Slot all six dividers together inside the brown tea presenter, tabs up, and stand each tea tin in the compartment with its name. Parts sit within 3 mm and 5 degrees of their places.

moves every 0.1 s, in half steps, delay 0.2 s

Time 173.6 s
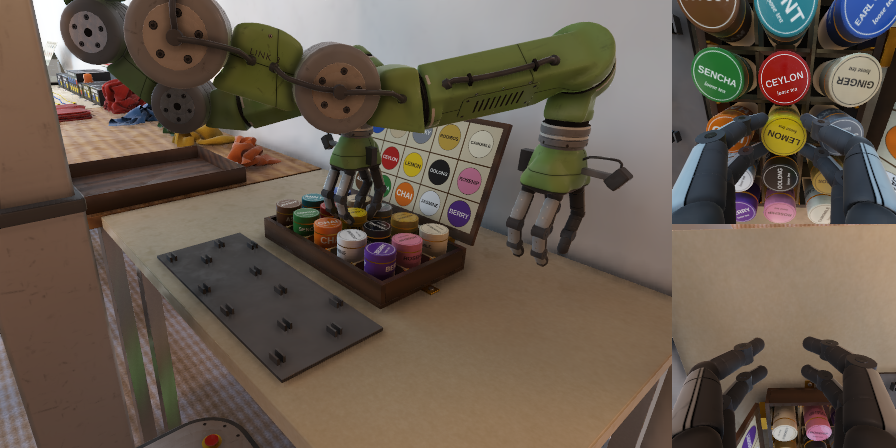C523 R577571402500600500422500437042t519471646i518529646m482528646r482472647e501514392 L512580457500600500577500564034t519525646i518475646m482476646r482525646e436530462

hold
L498500496
L497502494
L496504496
L496506498
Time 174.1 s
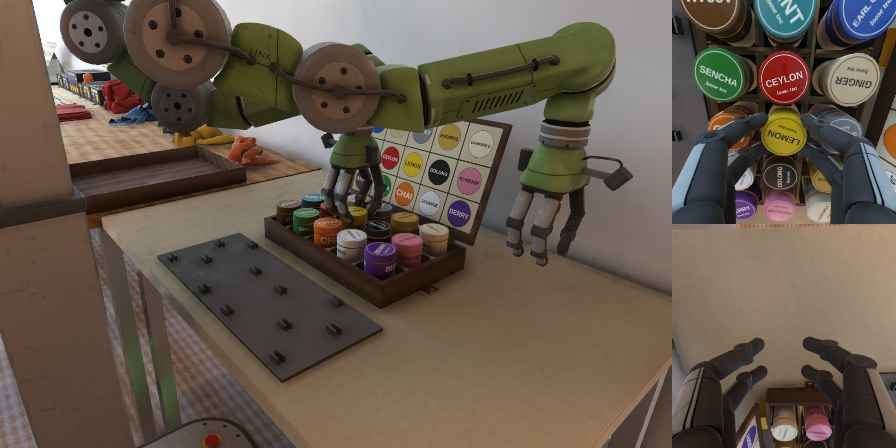C523 R577571402500600500422500437042t519471646i518529646m482528646r482472647e501514392 L512580457499600500577500564034t519525646i518475646m482476646r482525646e436530462

L498506500
L498504500t500492498i500511497m500512497r500488497
L498502500t500497499i500504499m500504499r500496499
L498502500t500501500i500499500m500499500r500501500
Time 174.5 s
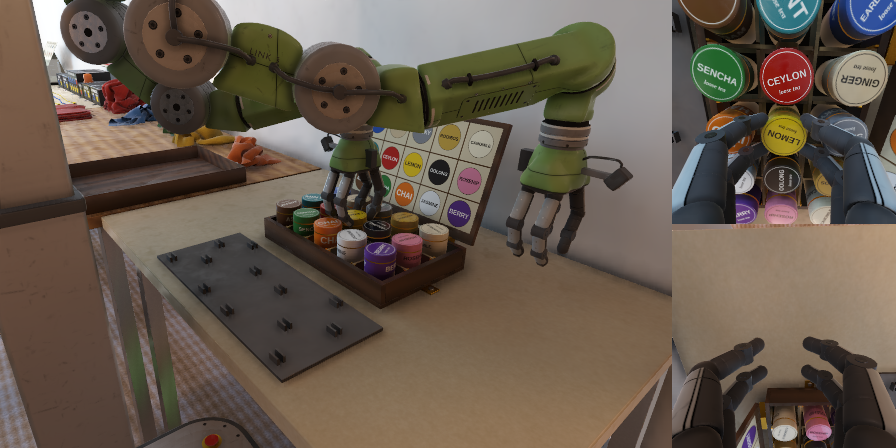C523 R577571402500600500422500437042t519471646i518529646m482528646r482472647e501514392 L512581457499600500577500564034t519525646i518475646m482476646r482525646e436530462

Lt500501500i500499500m500499500r500501500
Lt500502500i500498500m500498500r500502500
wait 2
L498488500
L496472500
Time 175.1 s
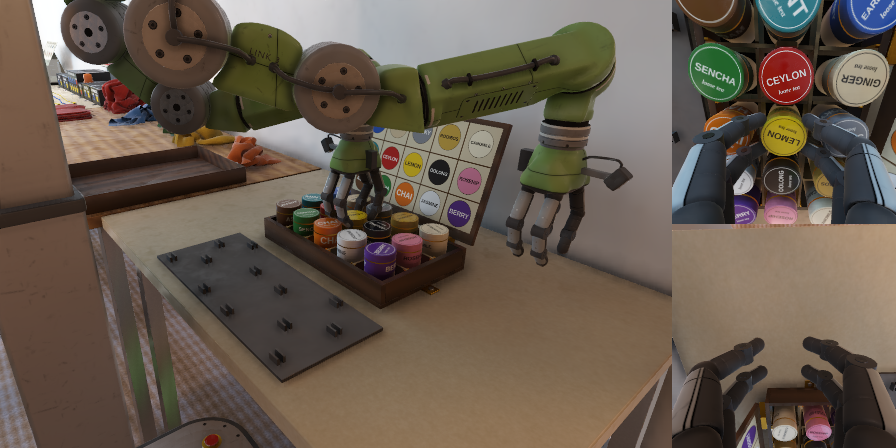C523 R577571402500600500422500437042t519471646i518529646m482528646r482472647e501514392 L512581457499600500577500564039t519527646i518473646m482473646r482527646e436531462

L498458500
L495454506
L483466531t500501500m500499500r500501500
L468484559
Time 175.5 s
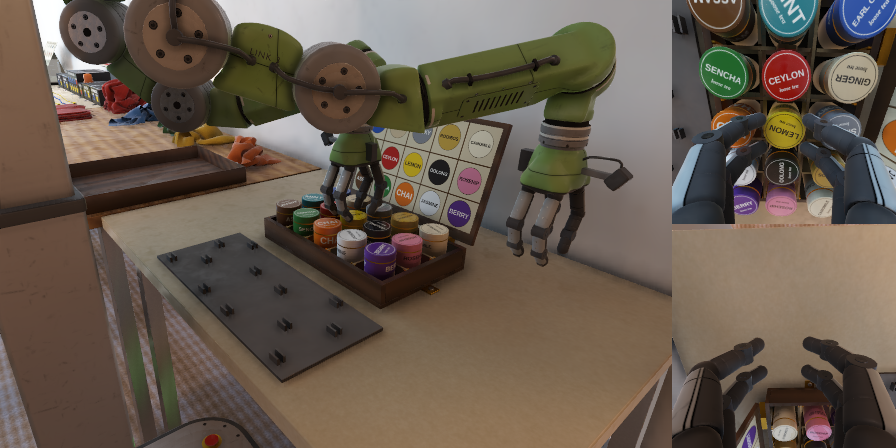C523 R577571402500600500422500437042t519471646i518529646m482528646r482472647e501514392 L512577457500600500577500564040t519527646i518472646m482473646r482528646e436529462

L456496584
L451496596i500499500
L449496600
L451496600
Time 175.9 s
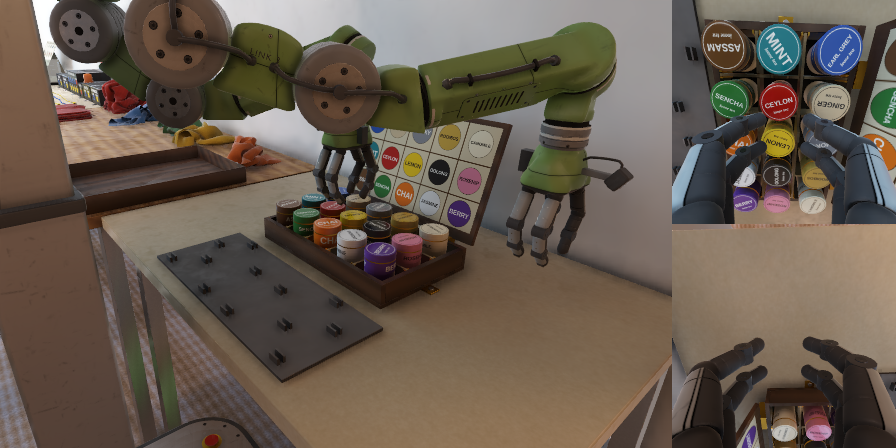C523 R577571402500600500422500437042t519471646i518529646m482528646r482472647e501514392 L507572467500600500577500564040t519528646i518472646m482472646r482528646e432528465

L451496600
L451498600
L451498600
L451496600
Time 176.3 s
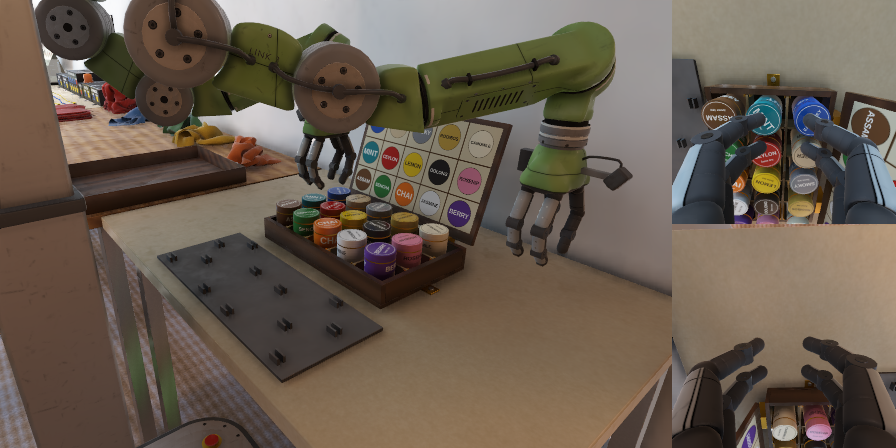C523 R577571402500600500422500437042t519471646i518529646m482528646r482472647e501514392 L497572487500600499577500564041t519528646i518471646m482472646r482528646e424528469

L449496600
L451496596
L461498581
L470498560
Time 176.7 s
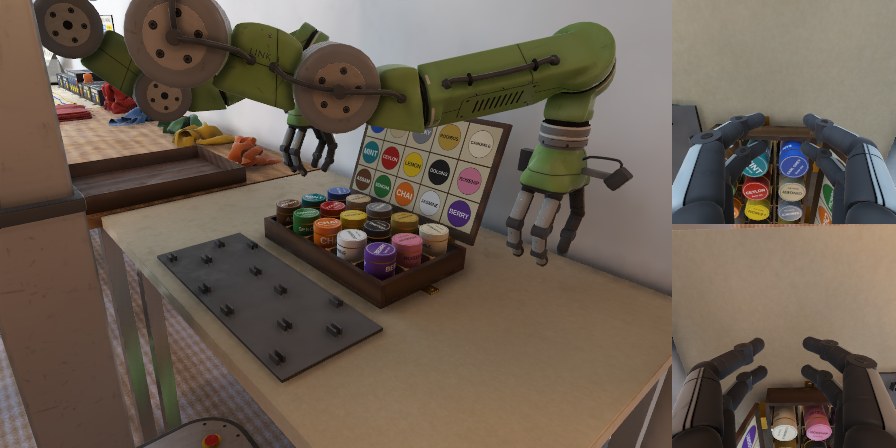C523 R577571402500600500422500437042t519471646i518529646m482528646r482472647e501514392 L487571508500600499577501564041t519528646i518471646m482472646r482528646e421527472

L483498533
hold
hold
hold
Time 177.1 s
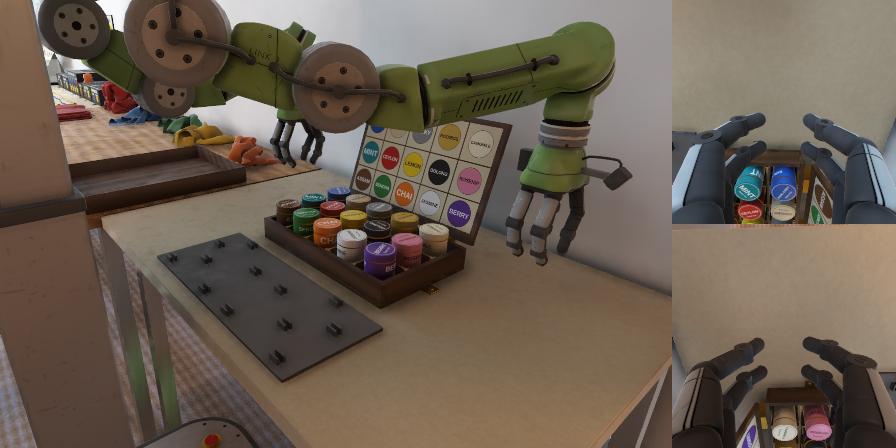C523 R577571403500600500422500437042t519471646i518529646m482528646r482472647e501514392 L481571521500600499577501564041t519528646i518471646m482472646r482528646e421526475

hold
hold
hold
hold
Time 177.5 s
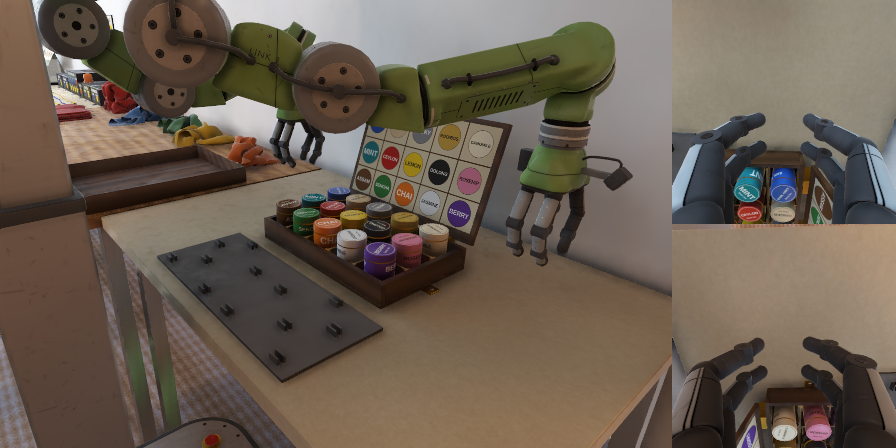C523 R577571402500600500422500437042t519471646i518529646m482528646r482472647e501514392 L481571521500600500577500564041t519528646i518471646m482472646r482528646e421526475

L498498500500500498500
hold
hold
hold
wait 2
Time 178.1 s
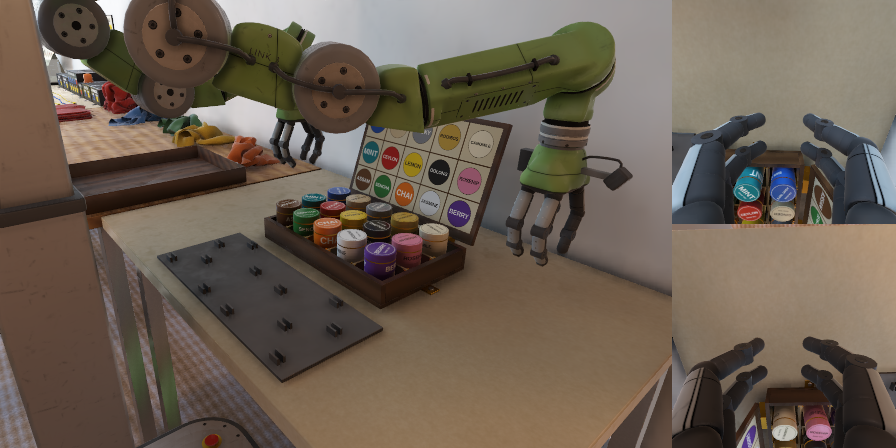C523 R577571402500600500422500437042t519471646i518529646m482528646r482472647e501514392 L481571521500600500577500564041t519528646i518471646m482472646r482528646e421526475

hold
hold
hold
hold
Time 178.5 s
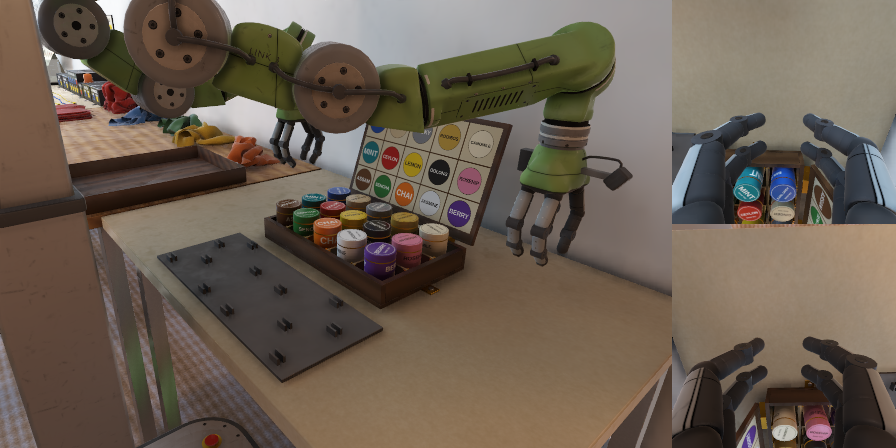C523 R577571402500600500422500437042t519471646i518529646m482528646r482472647e501514392 L481571521500600500577500564041t519528646i518471646m482472646r482528646e421526475

hold
hold
hold
hold
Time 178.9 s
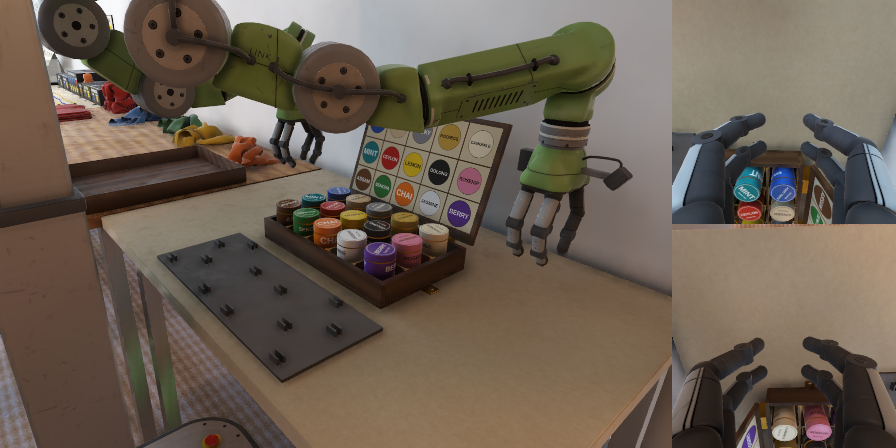C523 R577571402500600500422500437042t519471646i518529646m482528646r482472647e501514392 L481571521500600500577500564041t519528646i518471646m482472646r482528646e421526475

done
